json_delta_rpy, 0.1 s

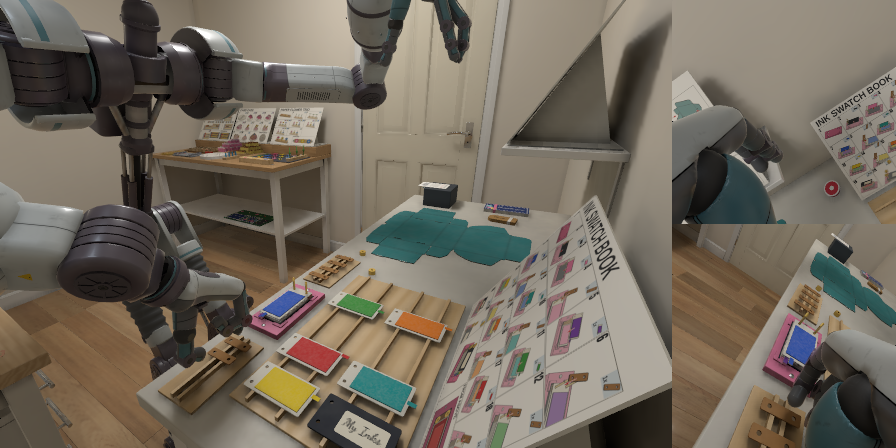R 507 -204 40, 0 0 -100, 3 100 0, 33, tips 24 21 138, 23 95 140, 9 54 93. L 659 240 496, 0 0 -100, -100 0 0, 119, tips 22 14 152, 30 -130 154, 6 -130 154. Base. Camera 906 -455 412, -51 78 -36, 84 54 -2

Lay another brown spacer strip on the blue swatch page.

{"right": {"position": {"x": 0.3, "y": 1.3, "z": -1.8}, "grip": 0.26, "thumb": {"thumb_x": 1.1, "thumb_y": 3.1, "thumb_z": -5.0}, "index": {"index_x": 1.1, "index_y": -2.7, "index_z": -5.2}}}
